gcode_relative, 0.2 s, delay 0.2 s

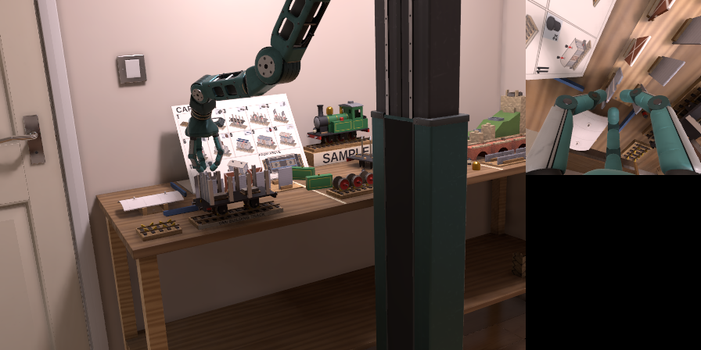R 290 -458 98, 0 1 -100, -4 100 1, 24, tips 0 -21 153, 18 10 153, -18 10 153. Base. Camera 706 1045 436, -36 -90 -24, -92 38 -7

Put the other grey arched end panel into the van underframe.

G91 G1 X0.0 Y0.3 Z-5.8 A0.0 B0.0 C0.0 S7.6
M100 (thumb) 0.0 3.8 0.0
M100 (index) -2.9 -1.7 0.1
M100 (middle) 3.4 -1.4 0.1
